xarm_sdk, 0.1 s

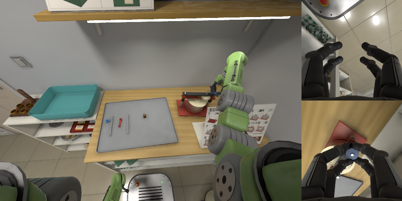R 608 -514 1064, 0 0 -100, -87 -49 0, 6, tips 18 -12 147, 18 10 146, -18 12 147, -18 -3 144. L 130 255 546, -9 24 -97, -83 51 21, 40, tips 18 28 147, 18 -28 147, -18 -28 147, -18 28 147. Base. Camera 109 -7 1620, 64 -4 -77, -7 -100 0
right.set_servo_cartesian([608.2, -514.1, 1064.3, 179.9, 0.0, -60.5])
right.set_gripper_position(42)
right.move_thumb(18.2, -12.5, 146.7)
right.move_index(18.4, 9.7, 145.7)
right.move_middle(-18.4, 12.0, 147.1)
right.move_ring(-18.4, -3.3, 143.8)
left.set_servo_cartesian([129.9, 254.6, 546.2, 167.8, 8.8, -123.3])
left.set_gripper_position(269)
left.move_thumb(18.4, 28.1, 146.7)
left.move_index(18.4, -27.8, 146.5)
left.move_middle(-18.4, -27.8, 146.5)
left.move_ring(-18.4, 27.7, 146.5)
base.move(0.0, 0.0, 0.0)

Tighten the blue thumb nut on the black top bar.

right.set_servo_cartesian([609.7, -513.3, 1065.0, 180.0, 0.1, -60.6])
right.set_gripper_position(105)
right.move_thumb(18.2, -18.5, 146.7)
right.move_index(18.4, 16.7, 146.7)
right.move_middle(-18.4, 18.0, 147.1)
right.move_ring(-18.4, -14.3, 145.8)
left.set_servo_cartesian([129.8, 254.6, 546.2, 167.8, 8.7, -123.3])
left.set_gripper_position(267)
left.move_index(18.4, -27.6, 146.7)
left.move_middle(-18.4, -27.6, 146.7)
left.move_ring(-18.4, 28.3, 146.7)
base.move(-0.1, 0.0, 0.0)
